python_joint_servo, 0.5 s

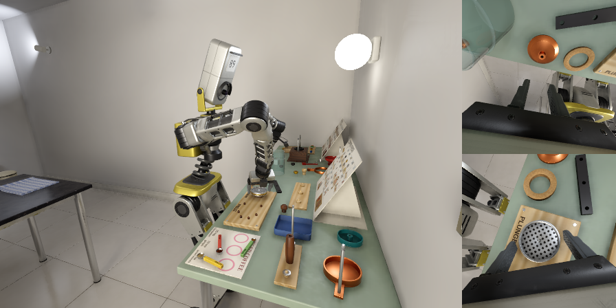R joints 108 10 -136 118 -61 18 -47, 262 28 851, -25 43 -87, 86 51 0, 93. L joints 102 78 -111 134 -73 97 -124, 212 286 941, -45 0 -89, 1 -100 0, 37. Torso joints 407. Base. Camera 549 -974 1314, -38 89 -26, 92 38 -5
right.servo_j([1.886, 0.182, -2.375, 2.061, -1.073, 0.321, -0.823])
right.gripper.move(0.093)
left.servo_j([1.777, 1.369, -1.932, 2.340, -1.268, 1.693, -2.171])
left.gripper.move(0.037)
torso.move(0.407)
base.move(0.000, 0.000, 0.000)

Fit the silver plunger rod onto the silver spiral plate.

right.servo_j([1.933, 0.217, -2.332, 2.095, -1.043, 0.369, -0.821])
